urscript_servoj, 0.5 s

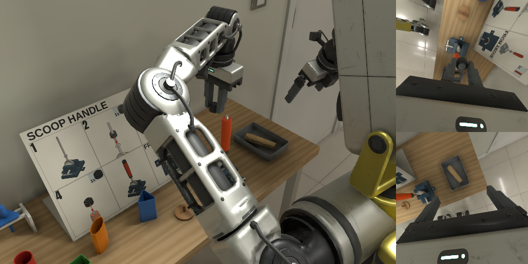R joints 90 64 -62 121 -96 101 54, 428 -268 253, 41 -1 -91, -1 -100 0, 110. L joints 124 11 -104 75 -59 92 165, 465 23 294, 5 1 -100, 96 26 5, 26. Torso joints 380. Base. Camera -121 462 769, 66 -44 -61, -55 -83 0
servoj([1.5730, 1.1209, -1.0849, 2.1077, -1.6747, 1.7562, 0.9468]) # right
rq_move(0) # right
servoj([2.1679, 0.1952, -1.8168, 1.3038, -1.0284, 1.6114, 2.8825]) # left
rq_move(194) # left
set_torso([0.380])
set_base([0.000, 0.000, 0.0000])

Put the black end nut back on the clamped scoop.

servoj([1.5758, 1.1173, -1.0869, 2.1004, -1.6763, 1.7648, 0.9434]) # right
servoj([2.1270, 0.0268, -1.7996, 1.0830, -0.9885, 1.6562, 2.8755]) # left
rq_move(220) # left
